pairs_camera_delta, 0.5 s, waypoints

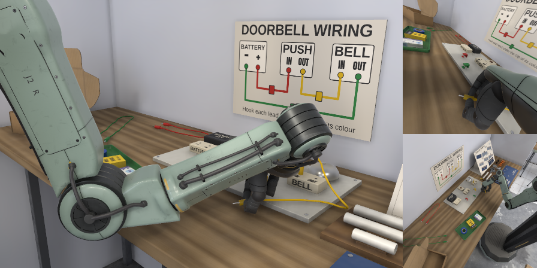R 98 152 768, -24 90 37, 11 -35 93, 0, tips 22 41 128, 25 67 131, 8 53 80, -13 49 72. Camera 377, 0 -96 -29

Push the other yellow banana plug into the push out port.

position x=-1 y=-15 z=-4 rotation rx=+0.0 ry=-0.1 rz=+0.4 grip=+1 thumb thumb_x=+0 thumb_y=+3 thumb_z=-1 index index_x=+1 index_y=-4 index_z=-1 middle middle_x=+0 middle_y=+1 middle_z=-4 ring ring_x=-1 ring_y=+2 ring_z=-4
